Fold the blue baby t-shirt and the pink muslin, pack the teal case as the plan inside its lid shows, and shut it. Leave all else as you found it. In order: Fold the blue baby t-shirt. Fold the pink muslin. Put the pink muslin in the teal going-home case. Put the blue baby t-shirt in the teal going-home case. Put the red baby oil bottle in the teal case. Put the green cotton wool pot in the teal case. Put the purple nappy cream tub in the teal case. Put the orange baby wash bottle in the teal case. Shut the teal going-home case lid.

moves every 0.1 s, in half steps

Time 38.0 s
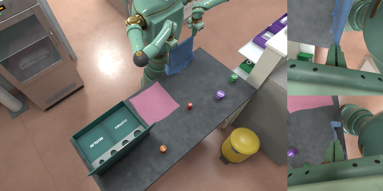C559 R531777504501600500437501578003e486726448 L578777542500600500438500578002e641714577

R496470502 L495470504
R498484501 L496484502
L498494501
hold
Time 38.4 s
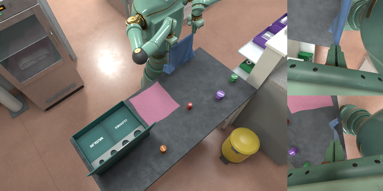C559 R530773504500600500437500578003e485723448 L578773542500600501438499578002e640710577

hold
hold
hold
hold
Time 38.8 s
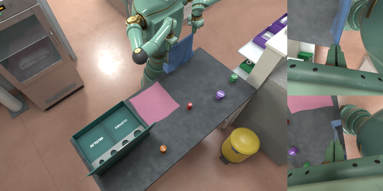C559 R530773504500600500437500578003e485723448 L578773542500600501438499578002e640710577

hold
hold
hold
hold
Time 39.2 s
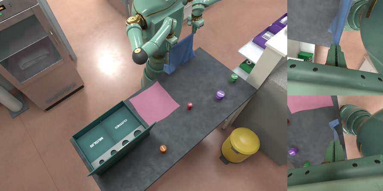C559 R530773504500600500437500578003e485723448 L578773542500600501437499578002e640710577

hold
hold
hold
hold
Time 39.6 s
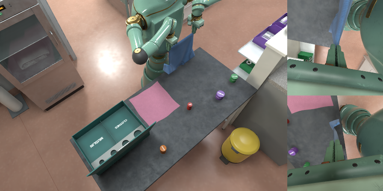C559 R530773504500600500437500578003e485723448 L578773542500600501437499578002e640710577

hold
hold
hold
hold
